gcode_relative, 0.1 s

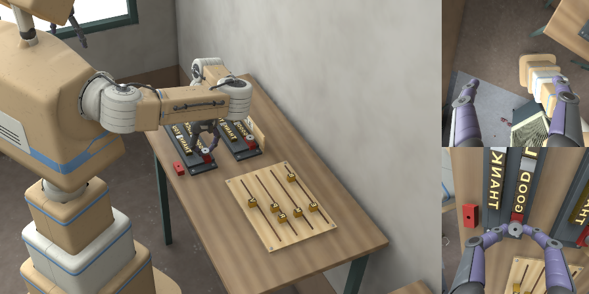R 374 -243 41, 0 0 -100, 93 -36 0, 20, tips 0 -19 146, 0 18 146. L 347 299 275, 0 0 -100, 0 -100 0, 126, tips 0 75 146, 0 -74 147. Base. Camera -629 -1043 1239, 59 44 -68, 59 -81 0

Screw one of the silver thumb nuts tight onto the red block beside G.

T1 G91 G1 X0.0 Y0.0 Z0.0 A0.0 B0.0 C1.6 S6.6
T1 M100 (thumb) 0.0 -4.6 1.1
T1 M100 (index) 0.0 5.5 1.5
